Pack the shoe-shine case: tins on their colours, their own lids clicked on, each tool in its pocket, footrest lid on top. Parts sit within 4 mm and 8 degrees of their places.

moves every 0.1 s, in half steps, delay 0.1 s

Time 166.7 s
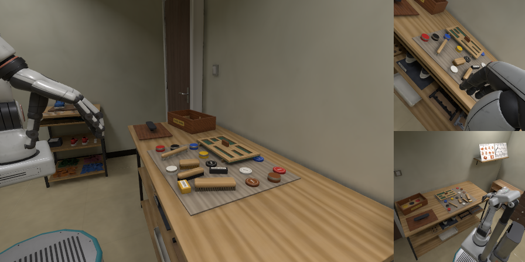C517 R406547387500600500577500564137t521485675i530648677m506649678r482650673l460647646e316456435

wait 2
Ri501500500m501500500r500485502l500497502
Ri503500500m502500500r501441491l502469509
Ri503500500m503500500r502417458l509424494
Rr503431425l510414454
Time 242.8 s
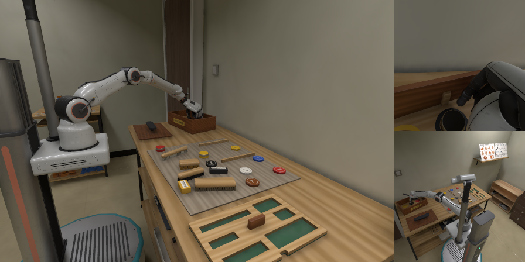C517 R498593649506593536599500486039t520524676i521606678m509563597r486558585l468557577e404508543

R529424448500500500500m500499506r499500503l501500502
R535432434503502500500m500500503
R538440424r500500503l501500502
R537452420r500499502l501500502
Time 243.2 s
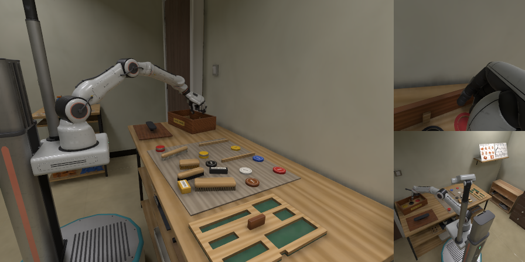C517 R504577639506593537599499485038t521525676i522607678m509562605r486558591l469556581e404497535

R535458416r500499502l501500502
R533468410502500499500l500500502
R530472407l500499502
R528478404501502502500
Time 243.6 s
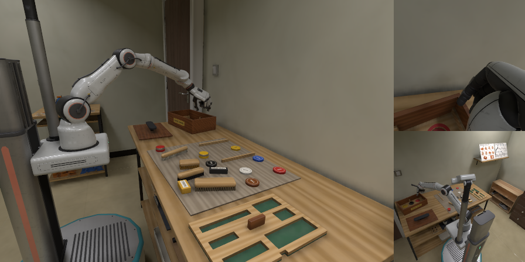C517 R512568621506592538599499485038t521525676i522607678m509562605r486557594l470556583e405486524

R526480401501502502500
R522486399l501500500
R518490397
R514494395502502499500
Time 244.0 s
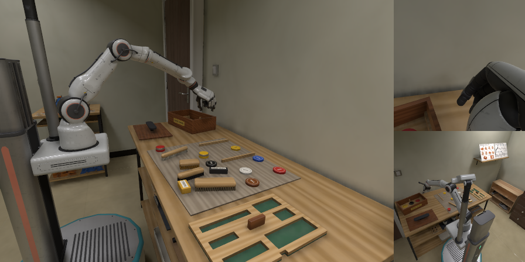C517 R518564599506592539599500485038t521525676i522607678m509562605r486557594l469555585e403477513

R511496392
R507498390
R506502388501500502500
R501506384
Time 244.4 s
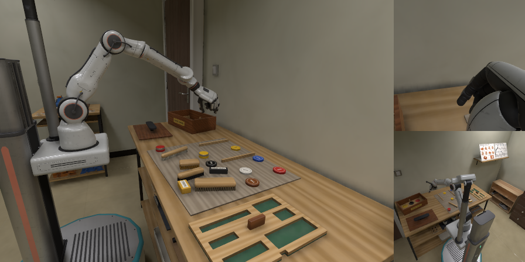C517 R521564576507591540599499484038t521525676i522607678m509562605r486557594l470555585e400470501

R496510385500502500500
R494512385500502500500
R491516382
R489518388501502502500
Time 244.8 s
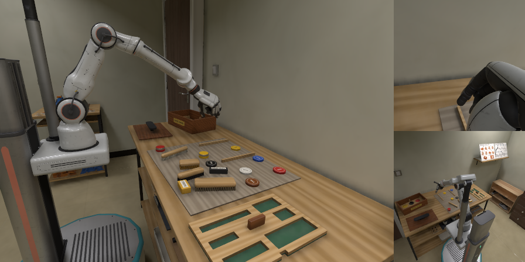C517 R521566551508591541599499483038t521525676i522607678m509562605r486557594l470555585e396465491

R486518398
R485522404500500500500
R485524406
R483528408500500500500
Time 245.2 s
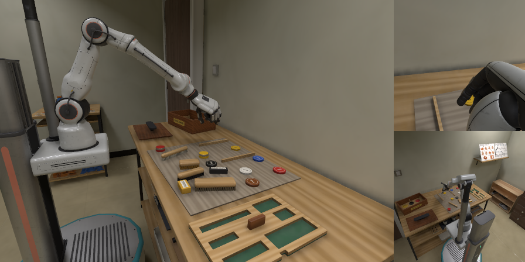C517 R518570528508590542598500483038t521525676i522607678m509562605r486557594l470555585e392463484

R482532409
R480536413500500500500
R477542412
R476552415500500500500
